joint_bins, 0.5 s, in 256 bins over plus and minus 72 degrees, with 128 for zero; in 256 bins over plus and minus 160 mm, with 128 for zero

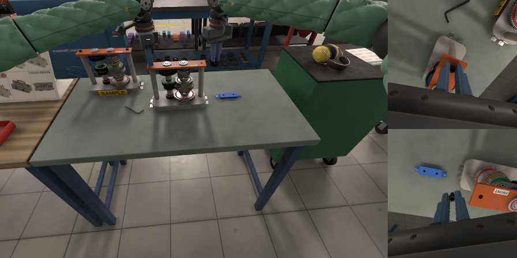R joints 98 36 -94 86 -84 90 -154, 891 -171 216, 0 0 -100, -41 91 0, 12. L joints 92 30 -85 85 -89 96 157, 886 98 214, 0 0 -100, 98 22 0, 12. Torso joints 631. Base. Head -6 45. Camera 146 -9 571, 69 -7 -72, -10 -100 0

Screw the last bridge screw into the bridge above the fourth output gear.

128 121 129 127 129 129 129 1 128 128 128 128 128 128 128 0 132 128 128 128 128 128
